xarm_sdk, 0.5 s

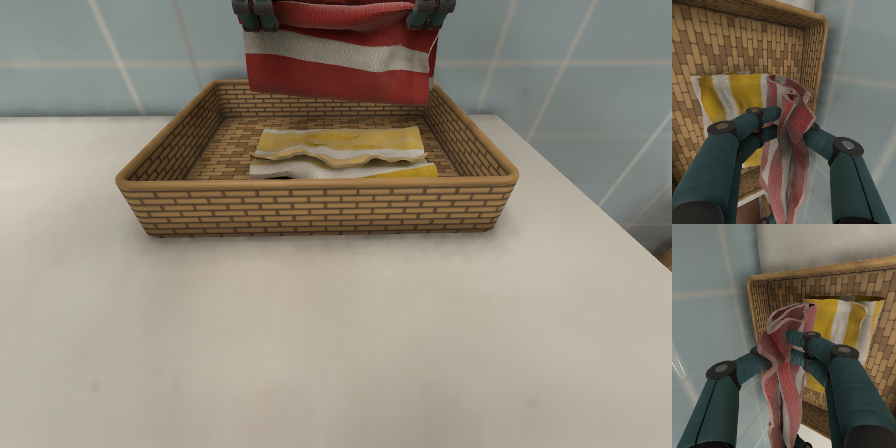R 646 -109 204, 49 0 -87, -87 -2 -49, 2, tips 0 -10 143, 12 9 145, -12 9 144. L 640 92 203, 48 1 -88, 88 1 48, 6, tips 0 13 144, 12 -11 145, -12 -11 145. Base. Head 0 42. Camera 192 0 248, 74 0 -67, 0 -100 0
right.set_servo_cartesian([645.5, -109.1, 204.0, -150.7, -0.8, -89.2])
right.set_gripper_position(15)
right.move_thumb(0.0, -10.2, 142.9)
right.move_index(11.5, 9.2, 144.6)
right.move_middle(-11.5, 9.0, 144.1)
left.set_servo_cartesian([640.2, 92.4, 202.5, 151.5, -0.6, 90.7])
left.set_gripper_position(41)
left.move_thumb(0.0, 12.6, 143.7)
left.move_index(11.5, -10.6, 144.7)
left.move_middle(-11.5, -10.6, 144.6)
base.move(0.0, 0.0, 0.0)
head.move(0.0, 42.1)

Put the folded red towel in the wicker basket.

right.set_servo_cartesian([686.6, -109.5, 173.2, -147.8, -0.8, -89.2])
right.set_gripper_position(0)
right.move_thumb(0.0, 8.5, 132.9)
right.move_index(11.5, -5.7, 137.8)
right.move_middle(-11.5, -5.7, 137.4)
left.set_servo_cartesian([681.8, 92.4, 172.2, 148.5, -0.1, 90.7])
left.set_gripper_position(0)
left.move_thumb(0.0, -8.2, 132.2)
left.move_index(11.5, 4.6, 137.7)
left.move_middle(-11.5, 5.1, 137.3)
